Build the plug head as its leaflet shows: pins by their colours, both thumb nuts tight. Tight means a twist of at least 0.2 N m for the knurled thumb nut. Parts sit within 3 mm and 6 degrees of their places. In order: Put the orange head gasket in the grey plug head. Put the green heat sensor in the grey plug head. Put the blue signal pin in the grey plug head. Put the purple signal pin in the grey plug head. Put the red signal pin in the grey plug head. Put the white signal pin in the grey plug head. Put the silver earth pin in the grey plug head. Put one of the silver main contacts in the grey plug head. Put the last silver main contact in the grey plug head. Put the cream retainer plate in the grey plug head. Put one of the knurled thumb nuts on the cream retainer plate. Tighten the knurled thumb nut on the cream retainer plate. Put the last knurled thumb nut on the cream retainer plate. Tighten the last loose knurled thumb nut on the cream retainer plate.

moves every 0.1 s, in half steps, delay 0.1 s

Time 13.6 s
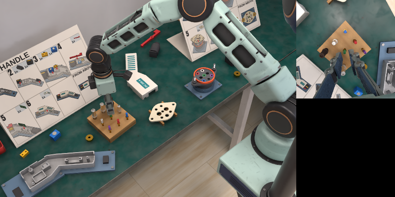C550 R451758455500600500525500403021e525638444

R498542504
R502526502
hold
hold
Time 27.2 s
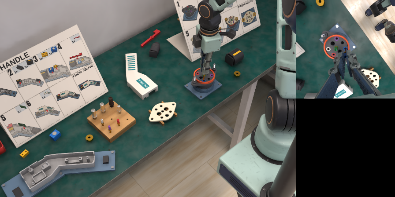C550 R541748493500600500525500403006e581615447

R502506500
R502508500
R500508500
R500508500
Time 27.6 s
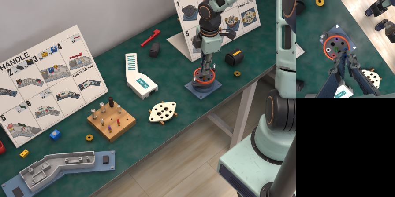C550 R541750494500600500525500403006e581616448

R502508500e506504506
R502506500
hold
hold
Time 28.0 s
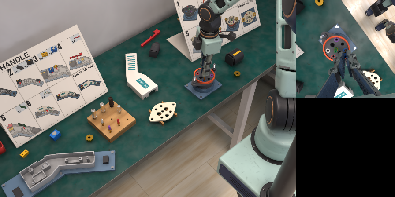C550 R542751494500600500525500403006e582617449

hold
R500514500
R500530500
R500536500
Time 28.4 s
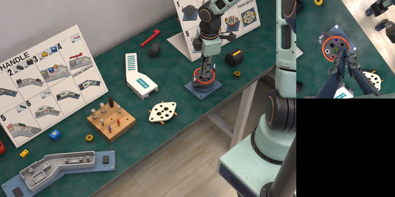C550 R542754494500600500525500403006e581617450

R500530498
R500518498
R500506500502500500514
R500502500500500500505
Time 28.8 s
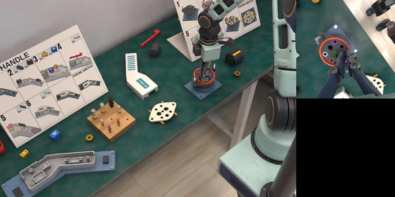C550 R542759493500600500525500403006e580620453

hold
hold
R500494498
R500472500
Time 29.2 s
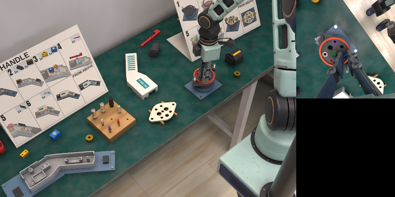C550 R541759493500600500525500403012e579620454

R496450496
R468446480500500500504
R438458463
R417478451500500500500
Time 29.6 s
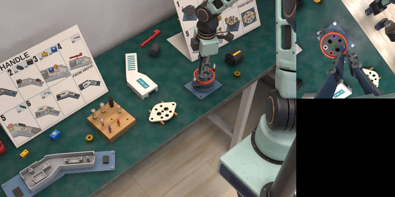C550 R537749490500600500525501403012e580616448

R411492447500500500503
R405500445
R405502445500500500504
R409502445
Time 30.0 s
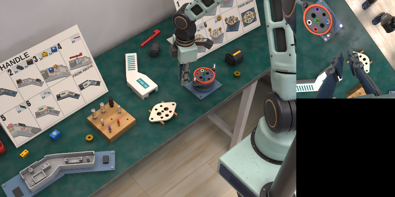C550 R517748479500600501525501403016e569614444

R413502449
R413504449
R409506447e450518501
R407504447500500502505
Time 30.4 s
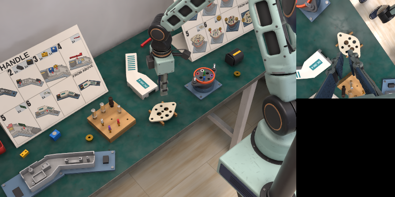C550 R498748467501600501525501403016e557616443

R411500451
R411498449
R409498447
R407500447
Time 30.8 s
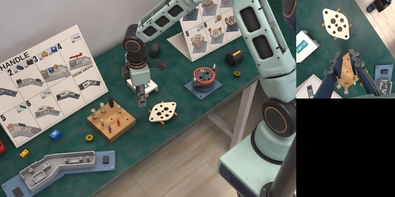C550 R480748457500600501525501403021e545620441

R407504449
R409510449
R415518451
R440528467
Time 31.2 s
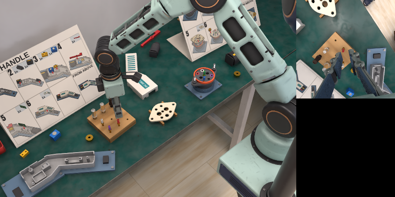C550 R458750445501600501525501403021e531627438

R464532482
R486522494
hold
R500500500
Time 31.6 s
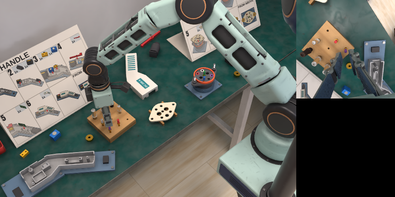C550 R451755441500600501525501403021e522633436

hold
R500502502
R498518500
R498536500
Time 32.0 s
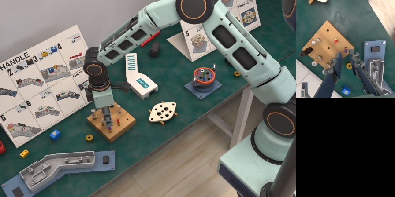C550 R451755441500600501525501403021e523633436

R498544500
R500538500
R502522500
R502508500
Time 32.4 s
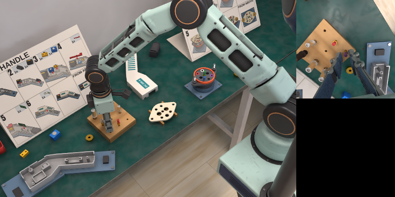C550 R451764441500600501525501403021e519638437

hold
hold
R500500500500500500479
hold
hold
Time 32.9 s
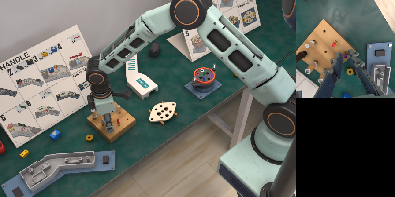C550 R451764441500600501525501403020e519638437

hold
hold
hold
hold
